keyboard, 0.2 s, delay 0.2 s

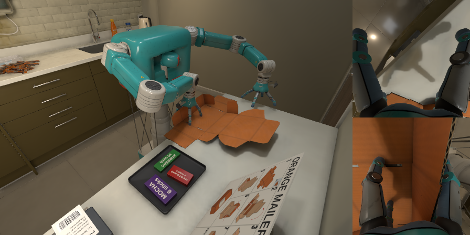R 50 561 807, -3 100 3, -7 -3 100, 126, tips 0 -73 123, 73 0 123, 0 72 123, -72 0 123. L 474 557 918, -3 99 -11, 79 -4 -61, 126, tips 0 94 108, 95 0 109, 0 -95 109, -95 0 109. Base. Camera 1377, -2 58 81, 100 3 0

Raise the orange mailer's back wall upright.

R> x9 L> s1
